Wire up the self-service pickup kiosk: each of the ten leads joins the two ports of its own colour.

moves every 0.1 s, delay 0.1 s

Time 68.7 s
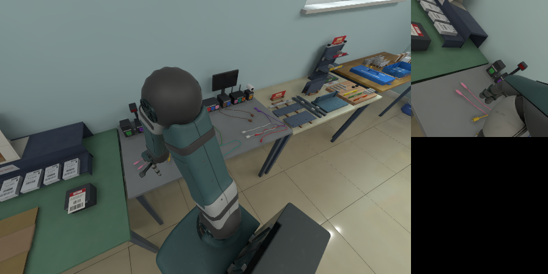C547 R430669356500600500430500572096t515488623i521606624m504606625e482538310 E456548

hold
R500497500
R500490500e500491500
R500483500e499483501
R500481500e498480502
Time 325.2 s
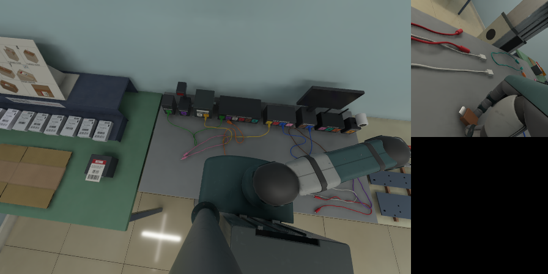C567 R662723292494599512409500458006t515532624i516561625m507544568e625612284 E509569

R500488500i503481493m500500497
R499478501t502519494m500500497
R497471503500499500500t501513496i502487496m500501498
R495460509500498500500t501508498i501492498m500501498
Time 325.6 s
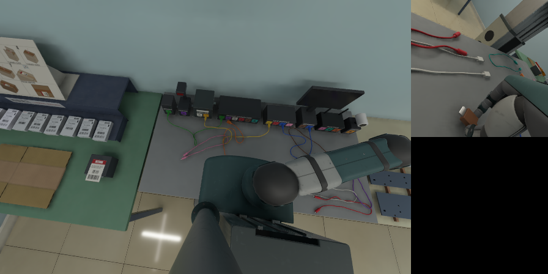C567 R662719292494599512409500458006t515532624i515561625m507544564e625607284 E509569

R492455513500497500500m500501499
R493467510500497500500t501509498i502490497
R496484505t501511497i502487496
R498486504500498501500t501510498i502490497
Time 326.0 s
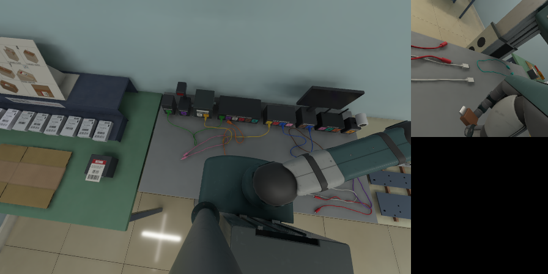C567 R659703296495599512411501455007t515531624i515562626m507545563e622592286 E509569

R496477508500498501500t501509497i501491497
R492463513500497501500
R490455516500496500500
R492454517500495500500i502490497
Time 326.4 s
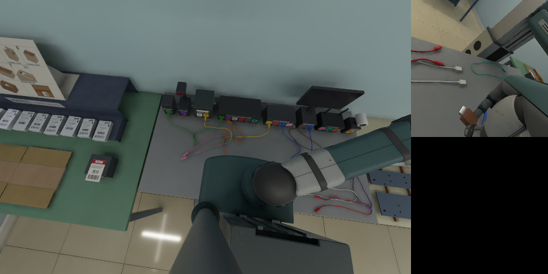C567 R657694299493599512412500452007t516531624i515561625m507545563e619585288 E509569

R494460514500496501500t501512497i502488496
R496476508t501514496i502486495
R498489503500499501500t501512497i501488496
R498482506500498500500t501509498i501491498
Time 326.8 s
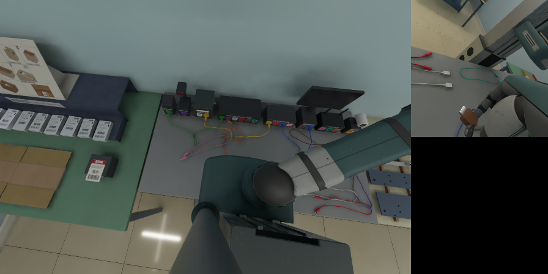C567 R655678305493599512415500448007t515531624i515561625m507545563e614574291 E509569

R496466512500497500500
R494453516500496500500
R493450515500496500500
R495456513500496501500i502490497
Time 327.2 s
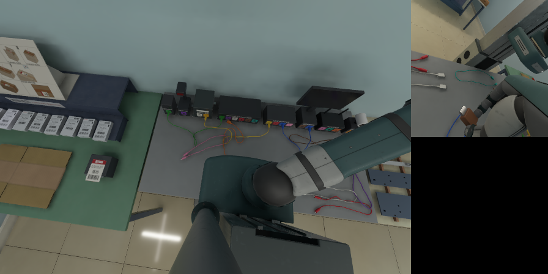C567 R653666309493599511417500444007t516531624i515561626m507545563e609567292 E509569

R496467509t501512497i502488496
R498481505t501514496i502486495
R499489502500499500500t502516495i503484494
R498477504501499498500t501514496i502486495
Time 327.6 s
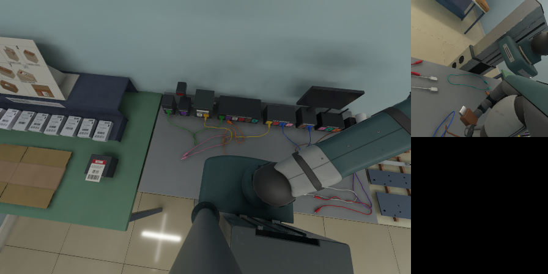C567 R651652313492599511419500441007t515531624i515561625m507545563e604561293 E509569

R495458508502498497500t501509498i501492498
R492446509503497495500
R491444508504497493500
R491444507505497492500i501491497
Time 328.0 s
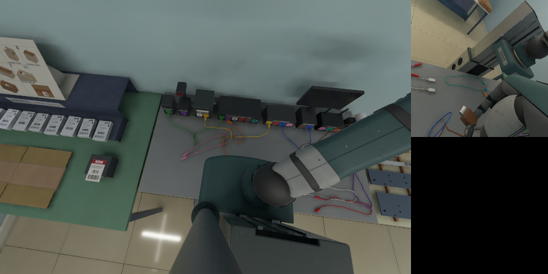C567 R650637316496599513421505439007t516531624i515562626m507545563e598553291 E509569

R492445506505498491500t501510497i502488496
R492445506505498490500t501508498i502490497
R491445506506498490500
R491445505506497490500i501491497
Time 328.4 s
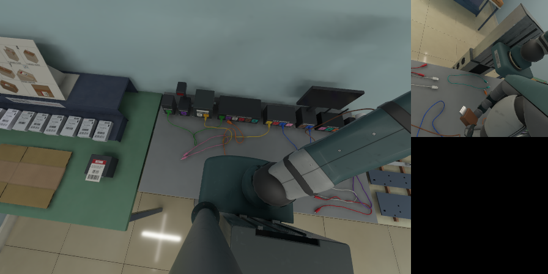C567 R646614319508598520425519437007t516531625i516561626m507545563e585542287 E509569

R492445504507498490500t501509497
R492445504507498489500
R492445505507498489500
R492445505507498489500
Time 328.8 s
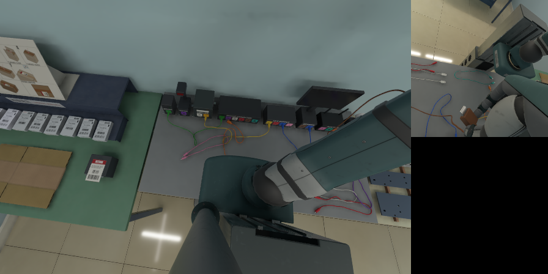C567 R643591322522593529431536437007t516531624i515561625m507545563e572534281 E509569

R492446505507498490500
R493452504506498491500
R494459503505498492500t501511497i502489497
R497476502504499495500t501513497i502487496
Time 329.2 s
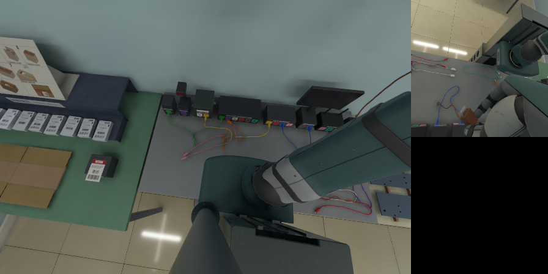C567 R640569324535586538439552440007t516531624i515561625m507545563e564531277 E509569

R499491501t501515496i502485495
Rt502517495i503484494
Rt502518494i503482493
R500500499500500500500t502519494i503481493
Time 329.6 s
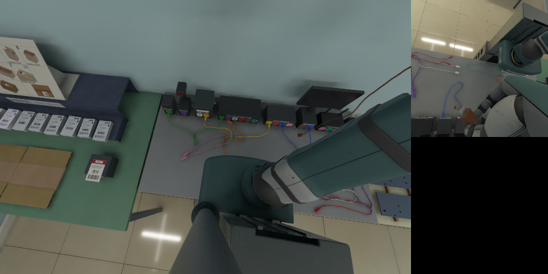C567 R640563325538583541442556441006t516532624i515561625m507545563e562530276 E509569

Rt502519493
hold
hold
hold
